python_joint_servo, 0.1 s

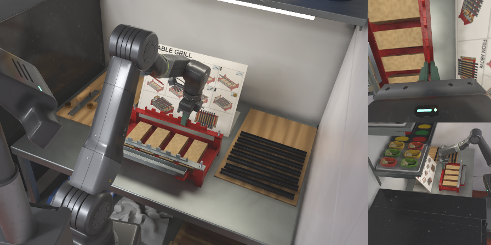R joints 17 44 72 10 65 -96, 589 -194 109, 4 15 -99, 97 -26 0, 5. Torso joints 470. Base. Camera -506 -308 982, 78 8 -62, 15 -99 6
arm.servo_j([0.299, 0.774, 1.249, 0.172, 1.128, -1.681])
arm.gripper.move(0.005)
torso.move(0.470)
base.move(0.000, 0.000, 0.000)

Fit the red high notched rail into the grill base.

arm.servo_j([0.297, 0.775, 1.255, 0.164, 1.121, -1.676])
arm.gripper.move(0.000)
